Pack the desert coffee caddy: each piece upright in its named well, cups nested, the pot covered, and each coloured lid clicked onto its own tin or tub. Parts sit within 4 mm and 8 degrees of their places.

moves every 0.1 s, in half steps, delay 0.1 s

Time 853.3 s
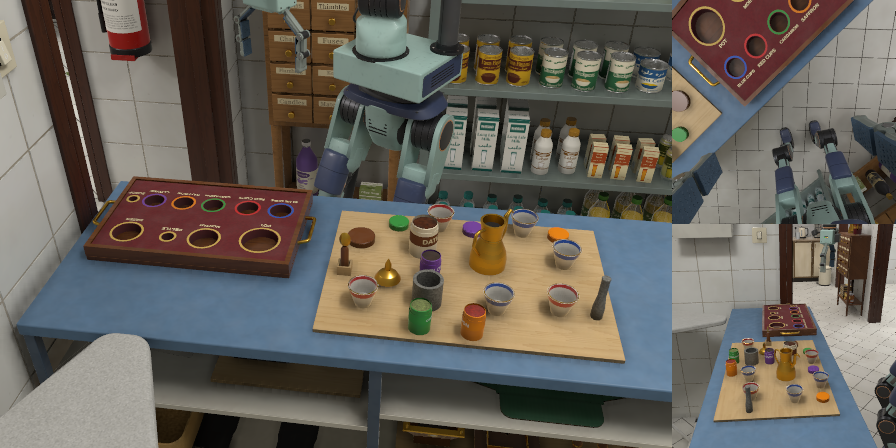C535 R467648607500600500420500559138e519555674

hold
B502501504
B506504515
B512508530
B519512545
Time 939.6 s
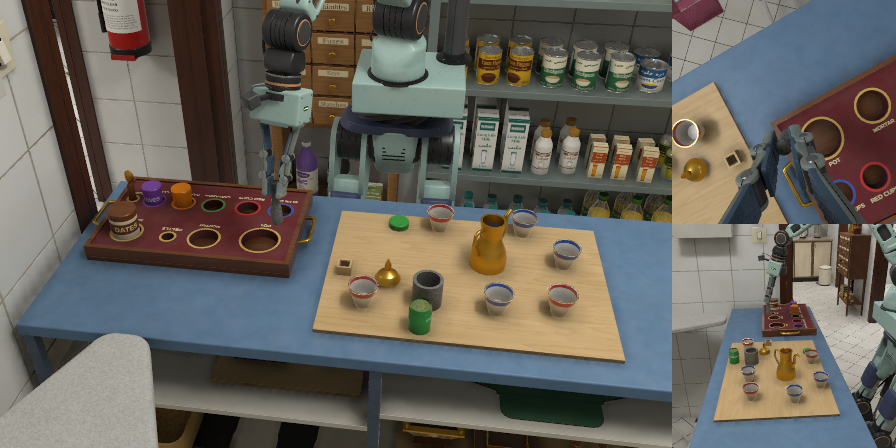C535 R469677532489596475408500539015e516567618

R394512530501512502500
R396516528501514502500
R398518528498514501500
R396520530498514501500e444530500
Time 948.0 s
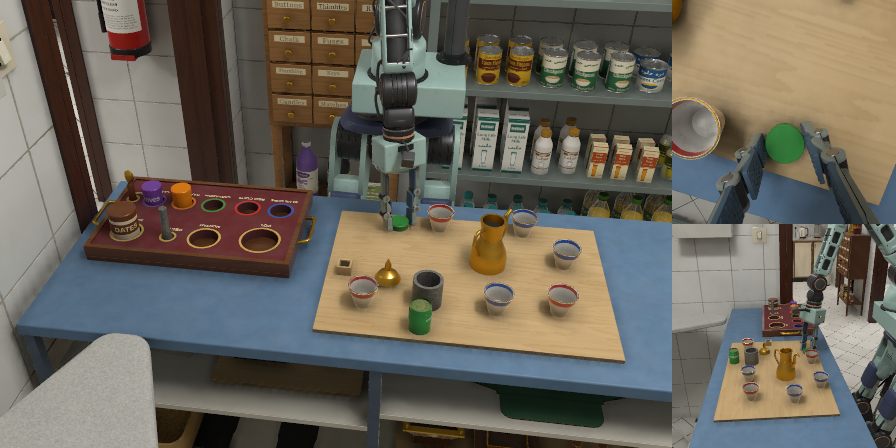C535 R534717564505599487409499459042e527568611

R499498498
R500482492500502500500
R501462481
R501450456500504500500
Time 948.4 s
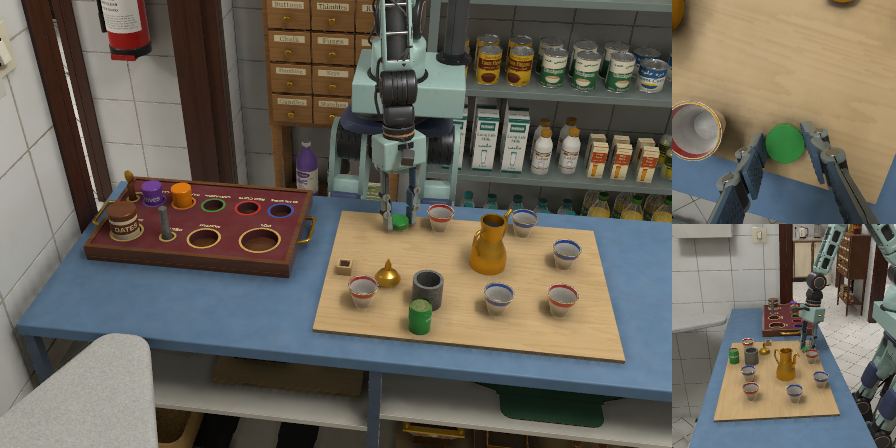C535 R534715562505599487408499460042e527568612

R502448429499508498500
R503454412501510498500
R503462404500510500500
R503470402500510500500
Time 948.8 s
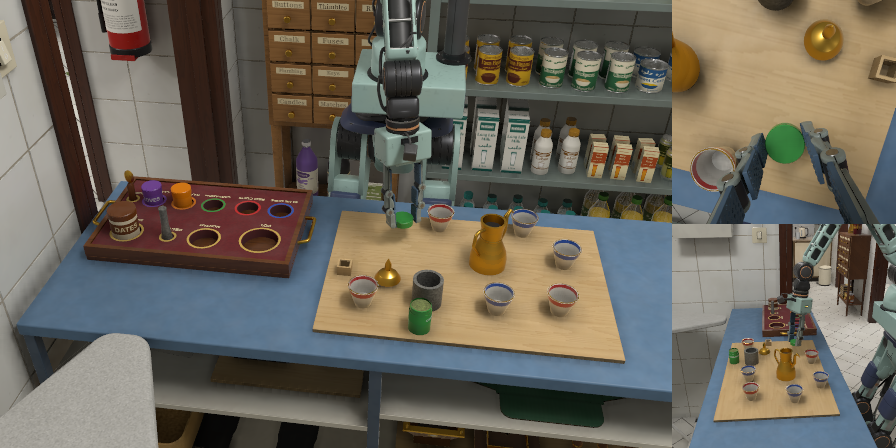C535 R534704547505599487406500465042e527567613

R505472401498510501500
R504476400498510501500
R504478400498508501500
R502482400498508501500
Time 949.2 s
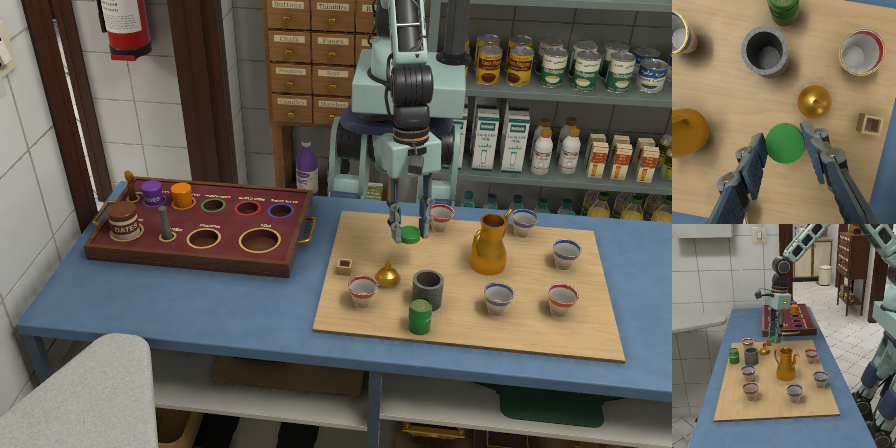C535 R535698525504599488404500473042e529573605

R502484398498510501500
R503488396498510501500
R504492398498510501500
R502496400496510501500
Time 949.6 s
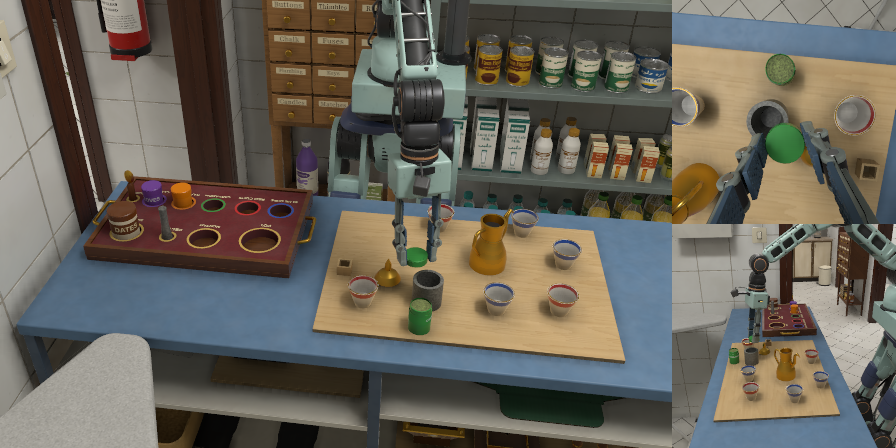C535 R536696504503599488402500479042e531585593

R504502406496508499500
R504510429496506499500
R502514454
R501510479
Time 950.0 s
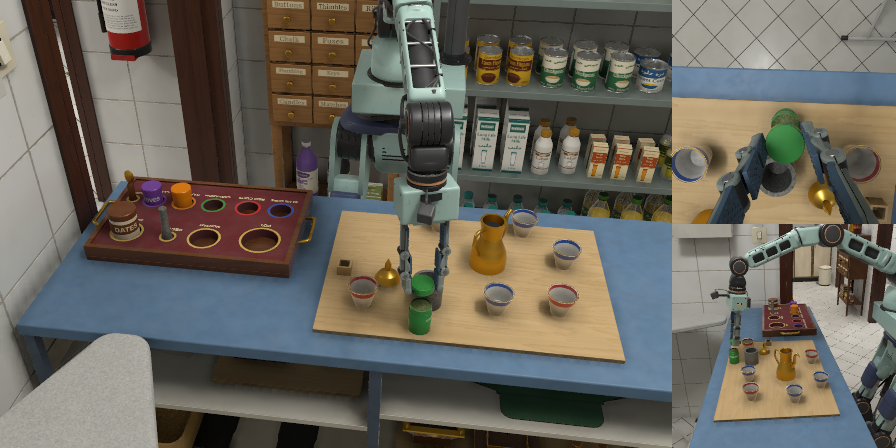C535 R537697487502599487401500485042e534602581

R498502494498500501500
hold
hold
R499502498
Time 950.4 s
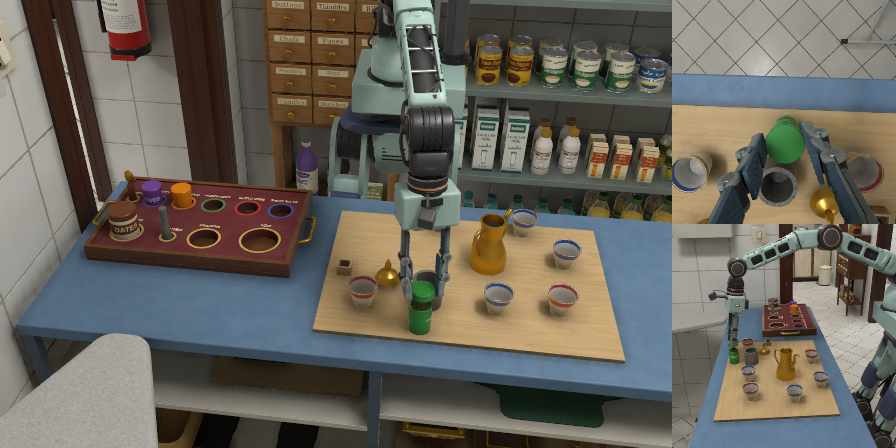C535 R537698485502599486401500485042e534605580

R499506498
R500510500
R500510500
R500510500
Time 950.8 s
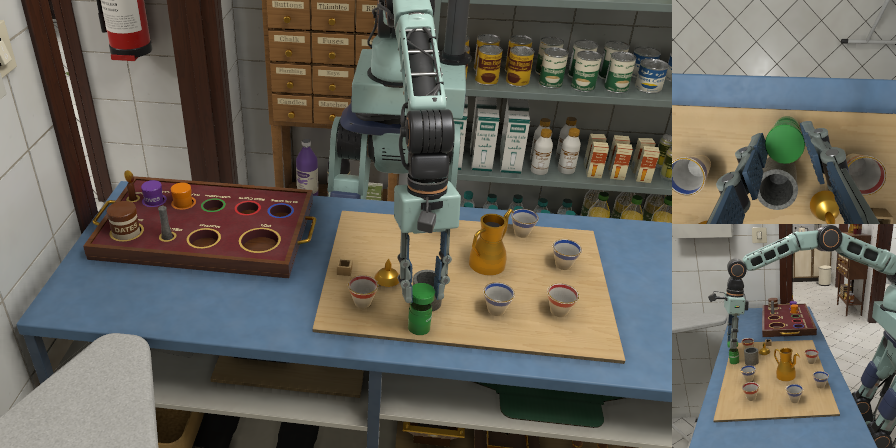C535 R537699485502599486401500485042e534606580

R499512498
R498512499
R498512501
R500512500
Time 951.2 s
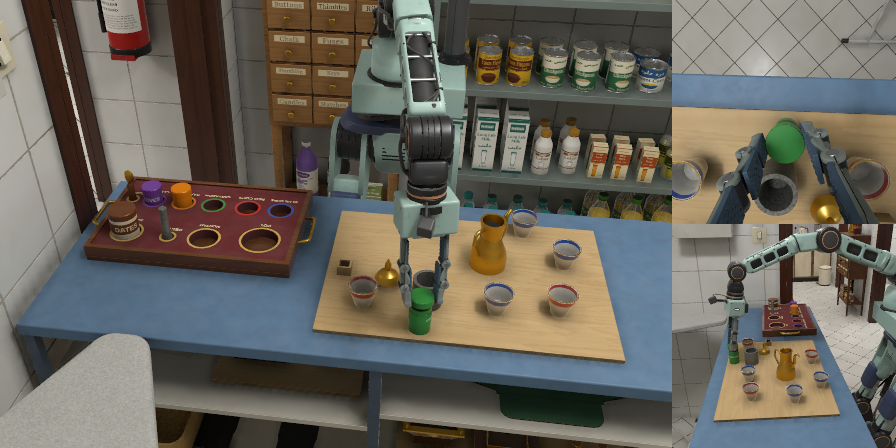C535 R537701485502599486401500485042e534607579

R500512500
R500512500
R500510500
R500510500
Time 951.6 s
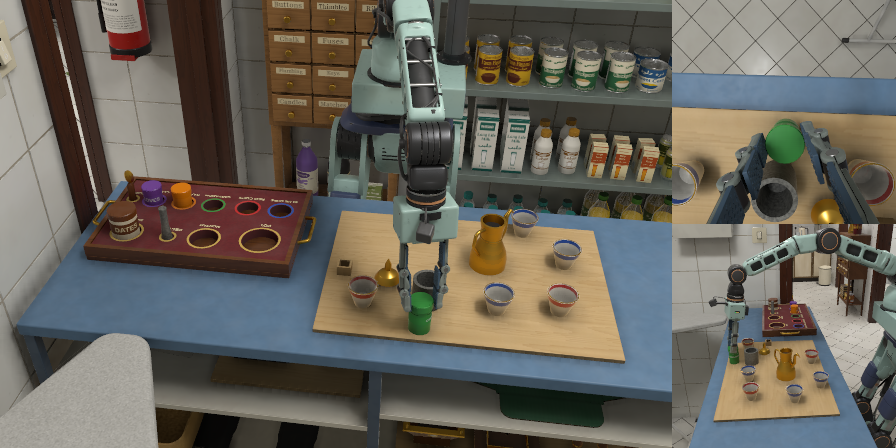C535 R537704485502599486401500485042e534608579

R500510500
R500512500
R500510500
R500500500
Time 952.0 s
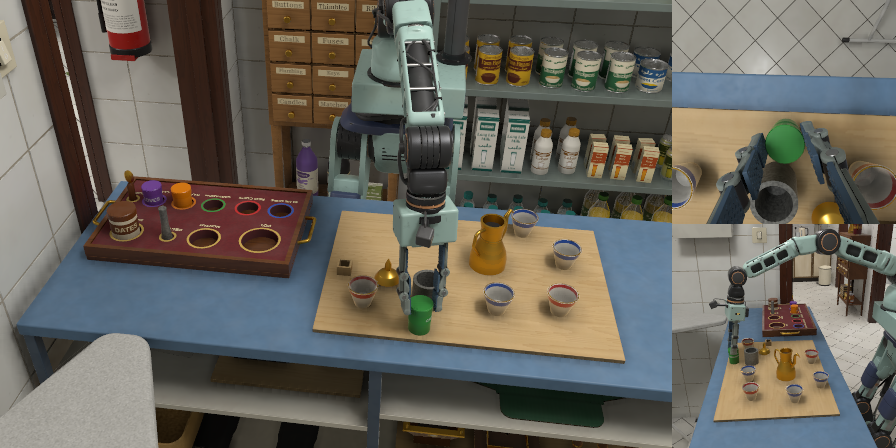C535 R537706485502599486401500485042e534609578

hold
hold
hold
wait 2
R500500500500500500510
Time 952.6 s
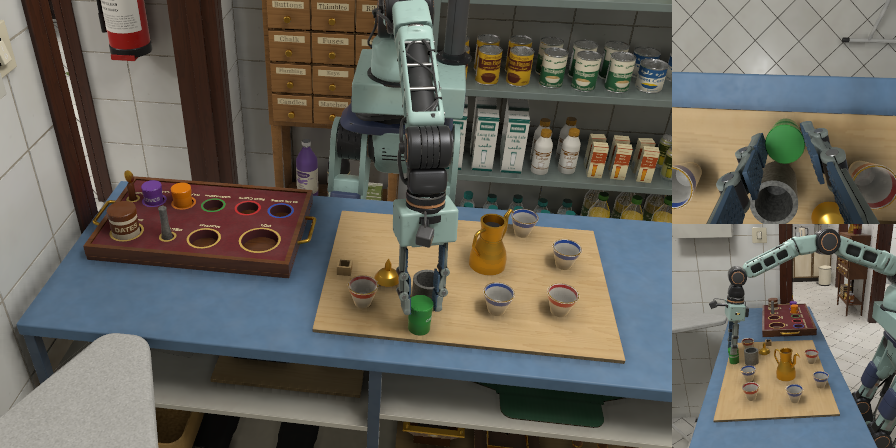C535 R537706485502599486401500485042e534609579

hold
hold
hold
R501494498
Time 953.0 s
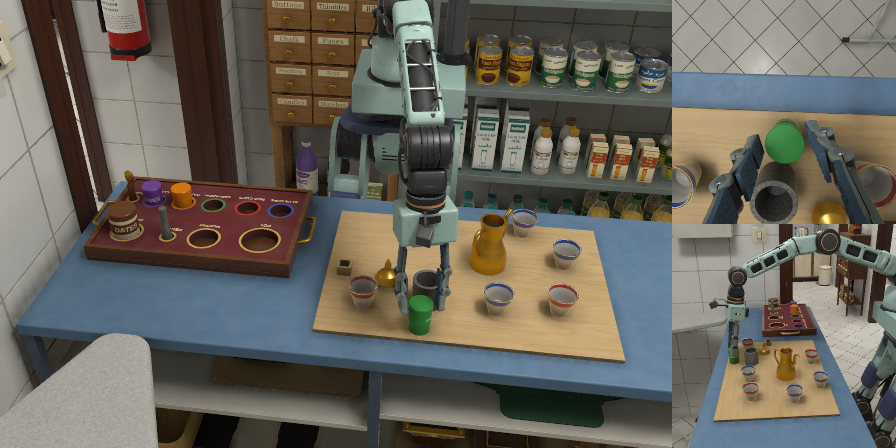C535 R537706485502599486401500485052e534609579

R500482494
R500476492
R501486496
R501496498
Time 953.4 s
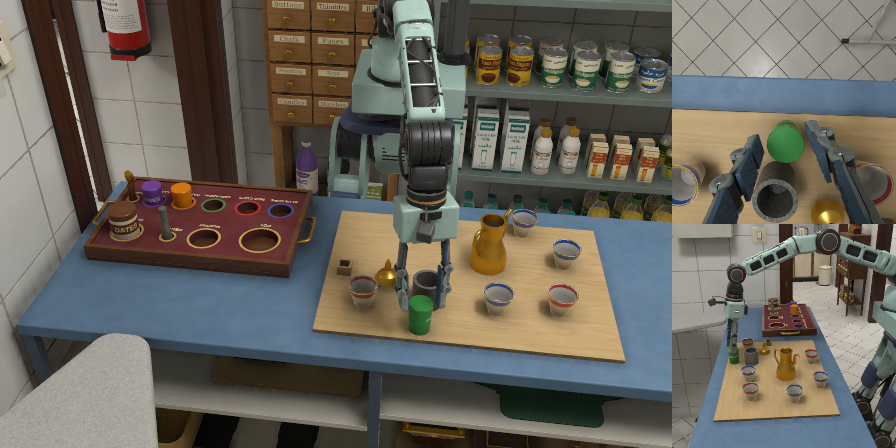C535 R537703484502599486401500485052e534609579

hold
R500500500500500500471
hold
hold
